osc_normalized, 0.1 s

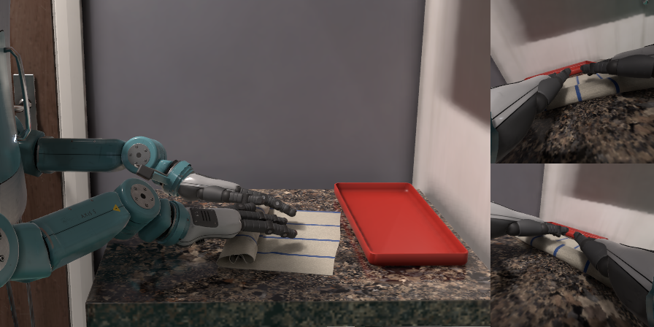R 449 113 53, 24 54 -81, 95 4 31, 29, tips 56 103 74, 26 144 97, 3 152 103. L 461 171 54, 32 -48 -82, -95 -10 -30, 29, tips 56 -104 75, 27 -143 97, 1 -153 103. Base. Camera 435 -1015 518, 3 96 -27, 100 -3 1

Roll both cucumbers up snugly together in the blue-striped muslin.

[-0.078, 0.006, 0.018, 0.000, 0.000, 0.000, 0.38, 0.000, 0.000, 0.000, 0.000, 0.000, 0.000, 0.000, 0.000, 0.000, -0.082, 0.005, 0.017, 0.000, 0.000, 0.000, 0.39, 0.000, 0.000, 0.000, 0.000, 0.000, 0.000, 0.003, -0.004, -0.007, 0.000, 0.000, 0.000]
